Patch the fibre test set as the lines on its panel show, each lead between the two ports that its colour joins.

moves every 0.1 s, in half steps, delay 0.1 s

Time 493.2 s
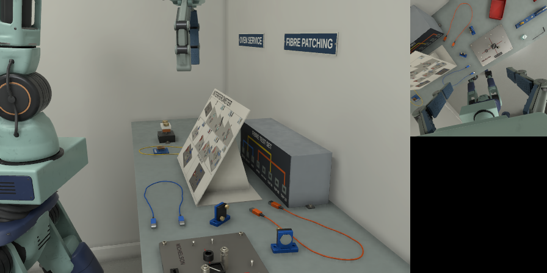C515 R495514436500600500491500400138e410440460

hold
B500501501
B500504502
B500509505
B500513508
B501517510
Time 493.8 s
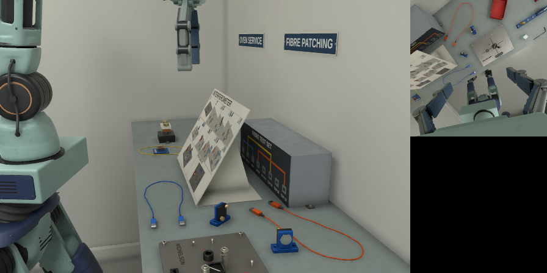C515 R495514438500600500492500400138e411440462

B501521512
B501525514
B500528516
B500530517
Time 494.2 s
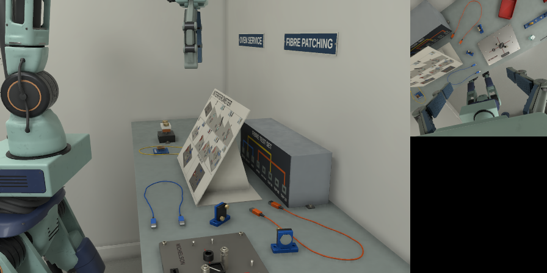C515 R497514451500600500495500400138e412440472

B501533519
B501534520
B500536521
B500537522
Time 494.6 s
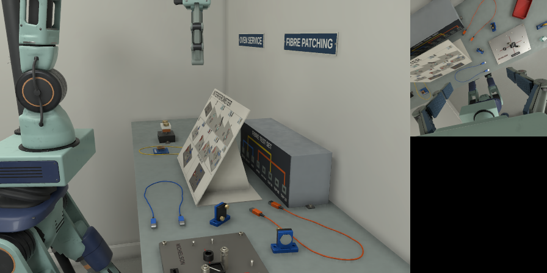C515 R499514472500600500501500400138e413440487

B501537522
B501537521
B501536521
B500535520
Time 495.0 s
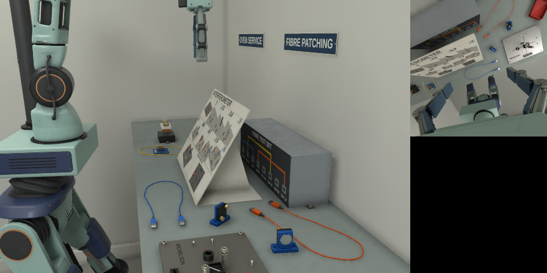C515 R500514495500600500508500400138e412440505

B500534519
B501532519
B501529517
B500526515
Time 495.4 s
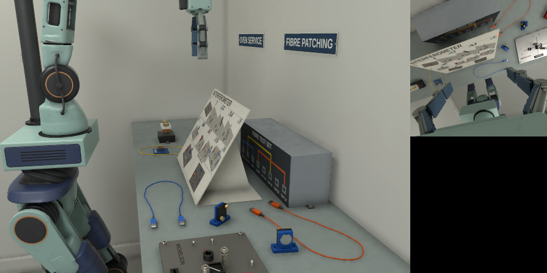C515 R499514517500600500514500401138e411440522

B500523513
B501520512
B501516509
B500512507
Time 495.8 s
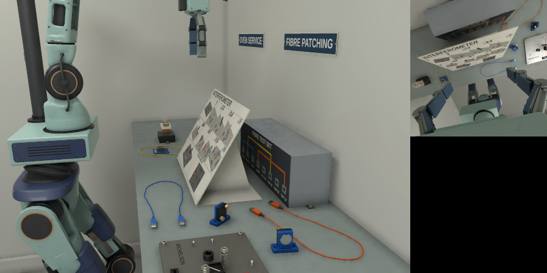C515 R497514532500600500518500402138e410440533

B500507504
hold
hold
hold
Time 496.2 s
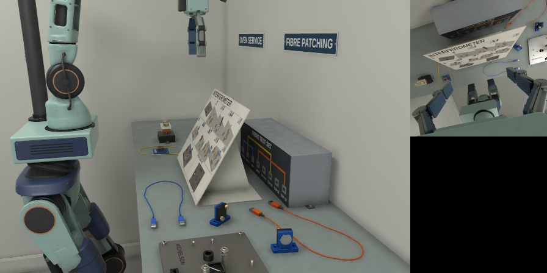C515 R497514537500600500519500402138e409440537

hold
hold
hold
R504504502498506500492
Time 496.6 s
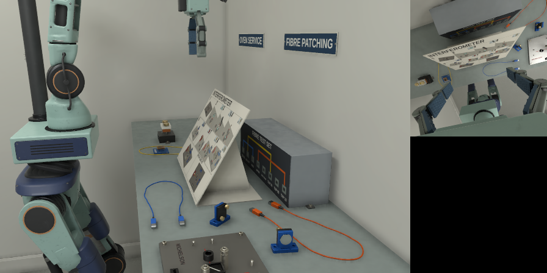C515 R497514537500600500519500402138e409440536

R508508501496514500483
R514512502496522498500
R519514504494528499485
R523516505492532499500
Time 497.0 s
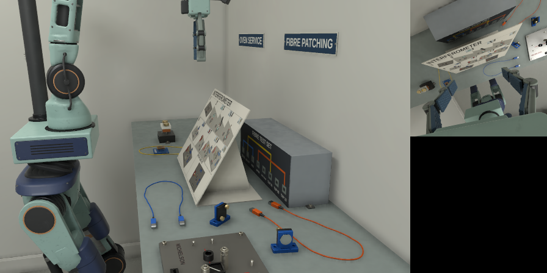C515 R499516537500600497507497400119e411441537

R525520505492534501489
R523520505492536501500
R523518503492536501488
R523518503492536501500
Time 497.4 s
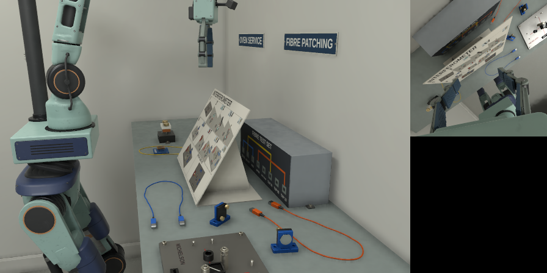C515 R504520538498600491480491402103e418442541

R525518505492536501488
R523520505492534503500
R523520505492534503489
R523518505492536503500
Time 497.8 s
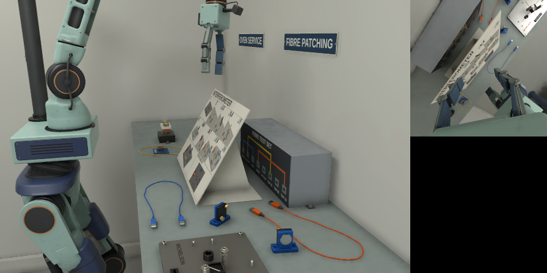C515 R509524539492599486455484412085e426445545

R523518505494536505489
R523520503494534505500
R523520503494534505488
R523520505495536507500
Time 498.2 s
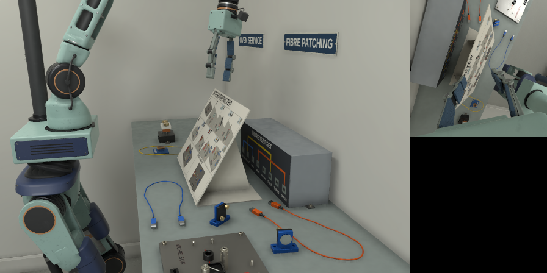C515 R515528540485598484433478429069e436450550

R523520505495536507488
R523522503495536507500
R521520506495536507489
R521520506497536506500
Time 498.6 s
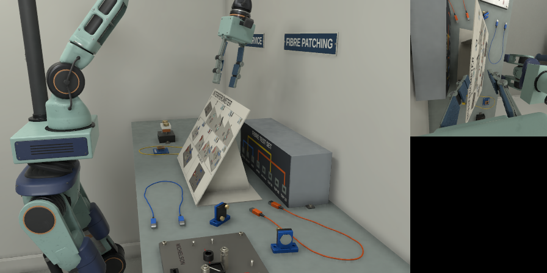C515 R519532541475596486418471451051e448457553

R521520504497534506500
R518520502497532506500
R515516504499528506500
R511512505500520504500
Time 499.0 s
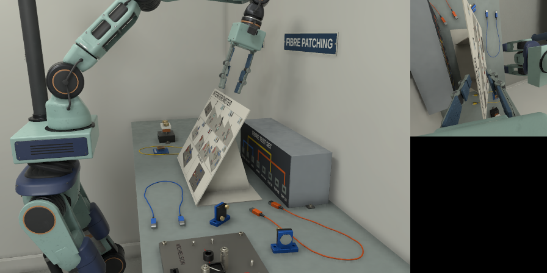C515 R524537542467594490410466474045e458466554

R506508501500512502500
R502504502500506502500
hold
hold
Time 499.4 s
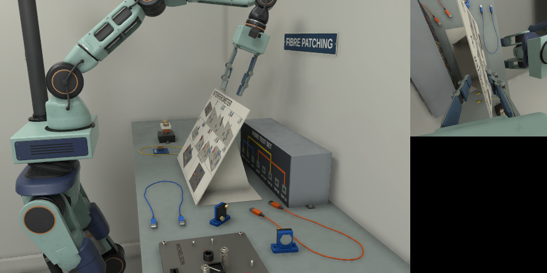C515 R525538543464593493409464482045e462470553

hold
R498506498499500506500
R492514497497500512500
R483530496496500517500
R477538497496500519500
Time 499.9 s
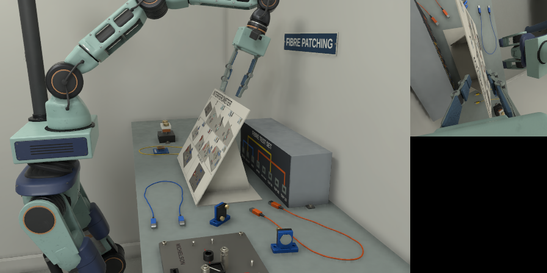C515 R524540542460591492410460482045e464473553

R477538497498500514500
R481532496499500508500
R488516499
hold
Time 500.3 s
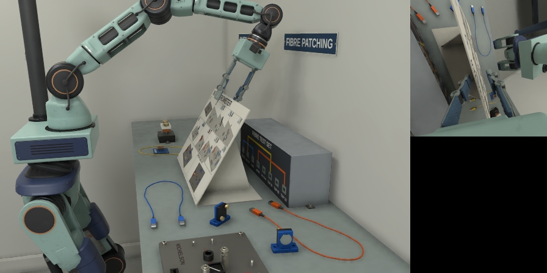C515 R520547541451587491415450483045e467476554

hold
R502500498500500500460
R500500500500500500460
R500500500500500500460
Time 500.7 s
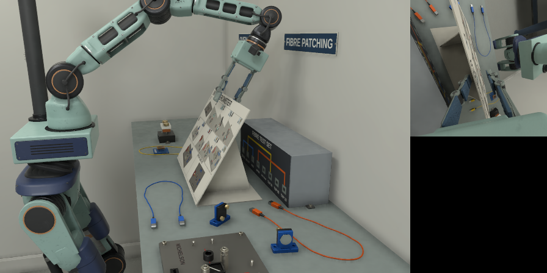C515 R519548542451587490415450483044e467476554

R500500500500500500464
hold
hold
hold
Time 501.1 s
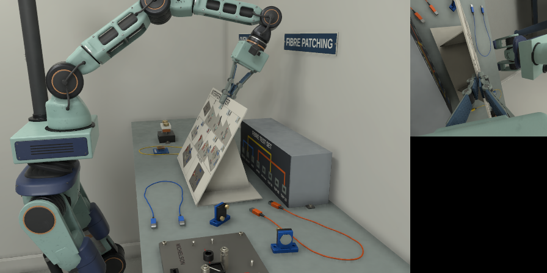C515 R519548541451587490415450483002e467476554

hold
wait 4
R500496500
hold
hold
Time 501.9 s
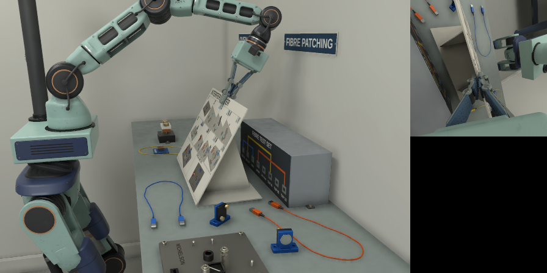C515 R519548541451587490415450483002e466476554

hold
R494496499
R486496498
R475496495
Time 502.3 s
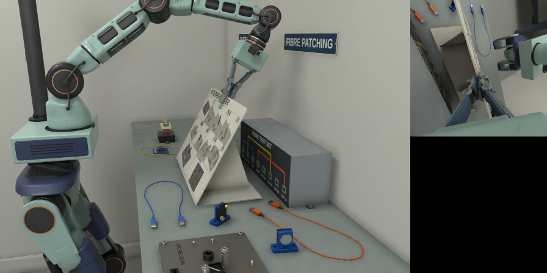C515 R519548541451587491415450483002e466475554

R469496494
R467494494
R469498494
R475502495
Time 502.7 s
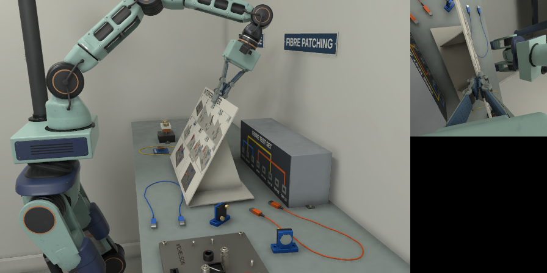C515 R512547540452587490415451483002e461469555

R486502498
R492502499
hold
hold
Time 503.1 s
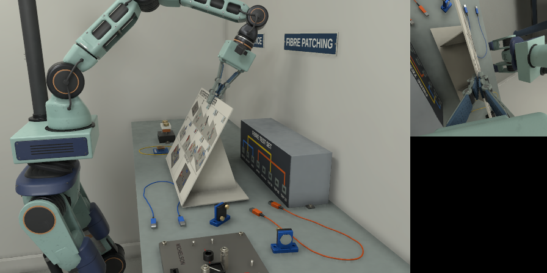C515 R509547539451587490415450483002e458467555

hold
R500502500500502500526
hold
hold
hold
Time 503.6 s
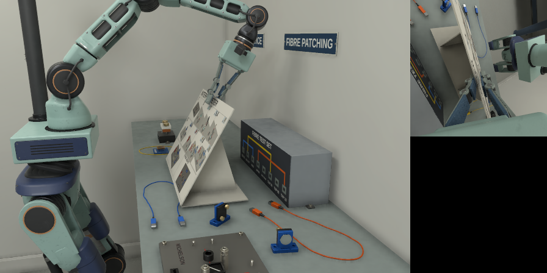C515 R509548539451587490415450484019e458467555

hold
hold
R504492502
R514476502
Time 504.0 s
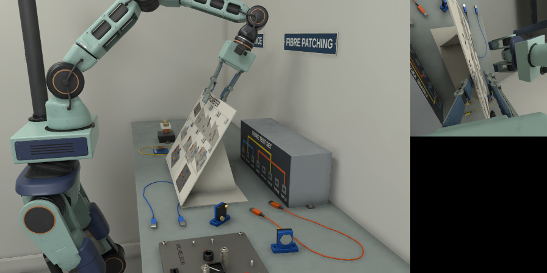C515 R509548539451587491415450484032e458467555

R521464504
R523460503
R514462498
R503468488502500496500
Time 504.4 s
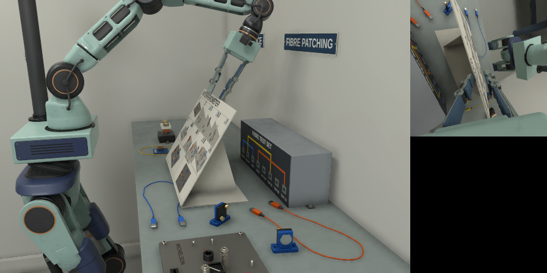C515 R513540540451587490415450484032e460468554

R489468471501498492500
R472466449501498490500
R460474432503500488500
R454492419504500485500
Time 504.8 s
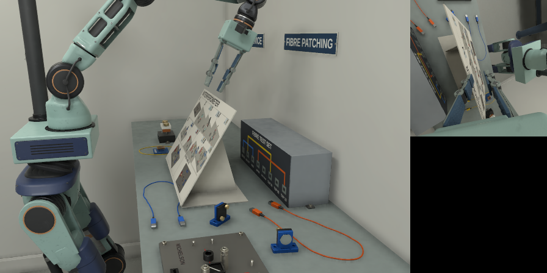C515 R510533532457590491412456483032e455463551

R456516413502498486500
R460536412502498486500
R464550416503498488500
R469558421501500488500
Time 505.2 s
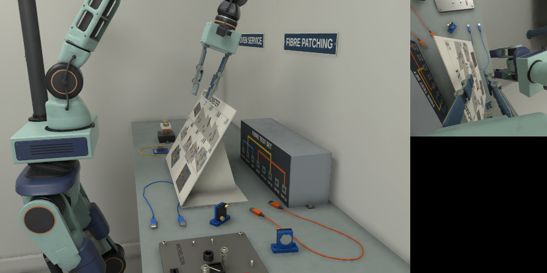C515 R500538513467594494408467481032e442452544

R473566423500500486500
R475566424502498486500
R477566424502498486500
R479568424502498486500e508504479
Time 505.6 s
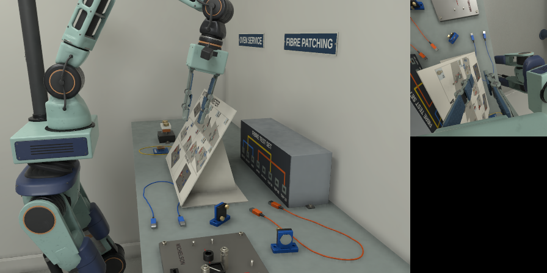C515 R494552496477597496405476479032e439450538

R479568424502500486500
R481566422502500486500
R481564422500498484500
R481566422500498484500
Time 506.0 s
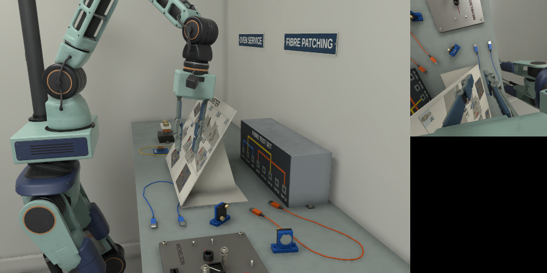C515 R490567479487599498403487479032e442452531

R481562426502498486500
R484554433503500488500
R488544447501500490500
R492532463501500492500
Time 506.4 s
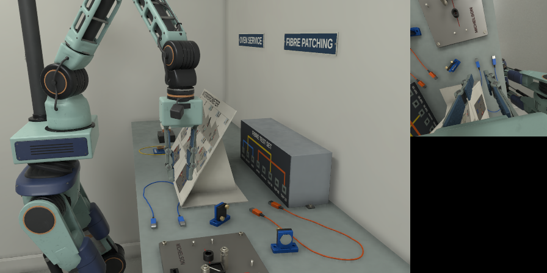C515 R486580463497600500403497478032e446456520

R495518478
hold
hold
hold
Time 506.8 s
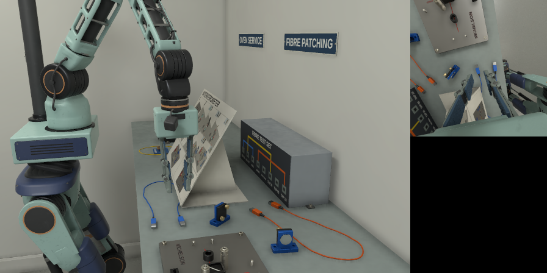C515 R485584459500600501403500478032e448458515

hold
R501512508
R502526518
R503544522
